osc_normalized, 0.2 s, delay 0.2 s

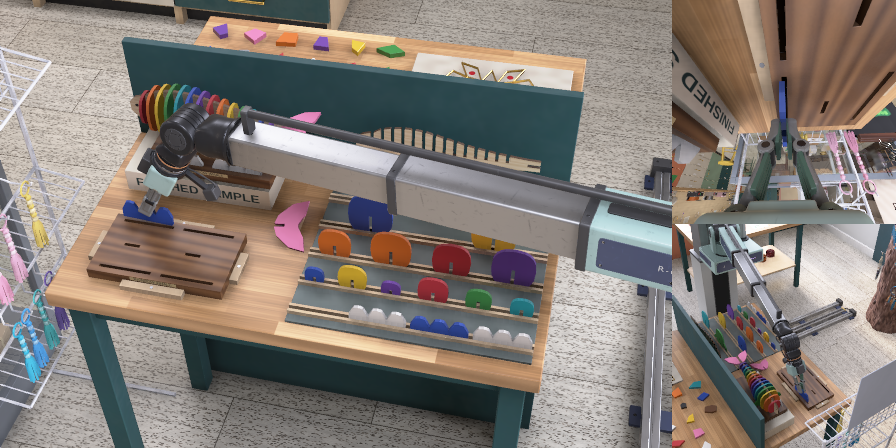R 1148 -195 64, 46 0 -89, 1 100 0, 5. Base. Camera 416 1062 1384, 20 -68 -70, -97 -25 -4

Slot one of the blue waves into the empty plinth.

[-0.002, 0.002, -0.025, 0.000, 0.000, 0.000, 1.00, 0.000, 0.000, 0.000]
